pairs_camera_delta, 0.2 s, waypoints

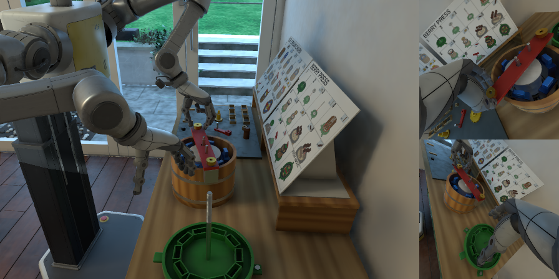R -107 82 671, -2 87 50, 78 -30 55, 104, tips 9 -10 133, 25 112 135, 6 113 135, -11 113 131. L -40 -53 1041, -2 87 50, -99 -9 12, 34, tips 15 -26 133, 25 -76 135, 7 -76 135, -11 -43 71. Base. Camera 1463, 2 -87 -50

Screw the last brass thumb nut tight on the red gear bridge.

R: position x=+0 y=+0 z=+0 thumb thumb_x=+0 thumb_y=+0 thumb_z=+0 index index_x=+0 index_y=+0 index_z=+0 middle middle_x=+0 middle_y=+0 middle_z=+0 ring ring_x=+0 ring_y=+0 ring_z=+0 | L: position x=+0 y=+2 z=+1 rotation rx=+0.1 ry=-0.5 rz=-0.2 grip=-4 thumb thumb_x=+0 thumb_y=-2 thumb_z=+1 index index_x=+0 index_y=+4 index_z=+0 middle middle_x=+0 middle_y=+4 middle_z=+1 ring ring_x=-1 ring_y=+0 ring_z=+1 | base forward=+0 left=+0 turn_left=+0.0
